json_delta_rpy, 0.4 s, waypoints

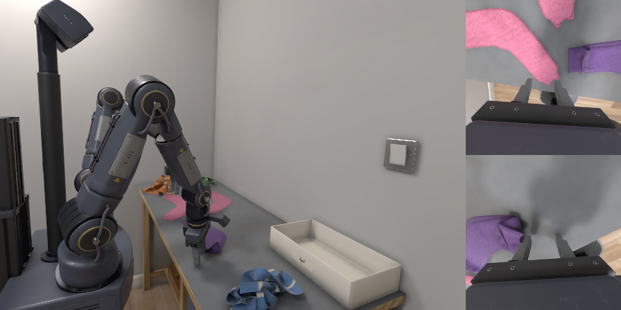R 371 -141 784, 13 18 -97, -59 -78 -22, 49. L 394 279 883, 0 0 -100, 9 -100 0, 46. Base. Camera 94 -906 1231, 44 89 -14, 90 -44 4

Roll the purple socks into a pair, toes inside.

{"right": {"position": {"x": 43.0, "y": 56.9, "z": -2.0}, "rotation": {"roll": -0.4, "pitch": 0.2, "yaw": 0.2}}, "left": {"position": {"x": 0.0, "y": 0.2, "z": -0.1}}}
